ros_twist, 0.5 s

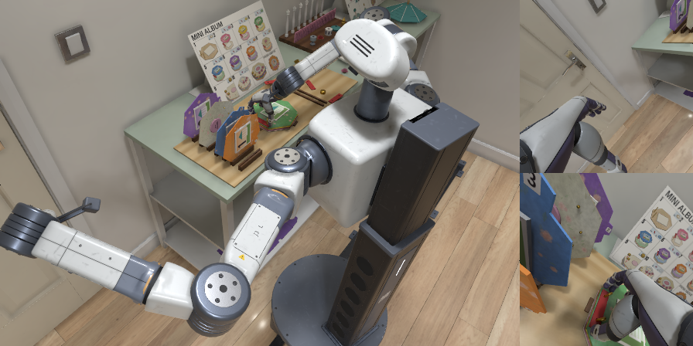R 525 -38 46, -1 1 -100, 97 25 0, 70, tips 15 4 125, 24 89 126, 6 89 125, -10 41 65, -21 39 59. L 229 703 223, 0 0 -100, -100 0 0, 96, tips 15 12 123, 21 -106 124, 4 -106 125, -13 -107 122, -28 -104 102. Base. Camera -374 631 925, 55 -41 -72, -58 -81 1

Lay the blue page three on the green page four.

right_twist: {linear: {x: -0.003, y: 0.007, z: 0.115}, angular: {x: 0.00, y: -0.02, z: 0.00}}
right_gripper: {position: 0.043}
right_thumb: {thumb_x: 0.000, thumb_y: 0.017, thumb_z: 0.000}
right_index: {index_x: 0.000, index_y: -0.034, index_z: 0.000}
right_middle: {middle_x: 0.000, middle_y: -0.036, middle_z: 0.000}
right_ring: {ring_x: 0.000, ring_y: 0.000, ring_z: 0.000}
right_little: {little_x: 0.000, little_y: 0.000, little_z: 0.000}
left_twist: {linear: {x: 0.000, y: 0.000, z: 0.000}, angular: {x: 0.00, y: 0.00, z: 0.00}}
left_gripper: {position: 0.096}
left_thumb: {thumb_x: 0.000, thumb_y: 0.000, thumb_z: 0.000}
left_index: {index_x: 0.000, index_y: 0.000, index_z: 0.000}
left_middle: {middle_x: 0.000, middle_y: 0.000, middle_z: 0.000}
left_ring: {ring_x: 0.000, ring_y: 0.000, ring_z: 0.000}
left_little: {little_x: 0.000, little_y: 0.000, little_z: 0.000}
cmd_vel: {linear: {x: 0.000, y: 0.000}, angular: {z: 0.000}}
